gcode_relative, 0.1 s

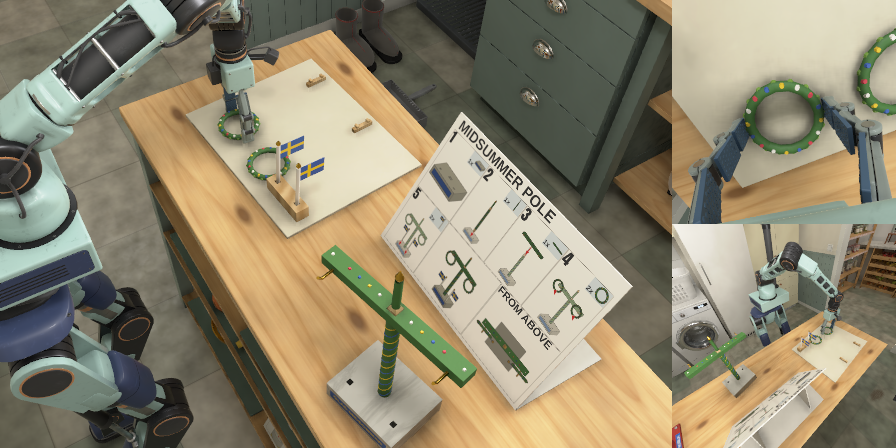R 486 220 30, -1 0 -100, -8 -100 0, 90. Base. Camera 86 -904 1168, 31 53 -79, 87 -49 1

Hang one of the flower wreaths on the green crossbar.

G91 G1 X-3.7 Y-4.4 Z10.2 A0.0 B1.1 C-2.0 S83.4
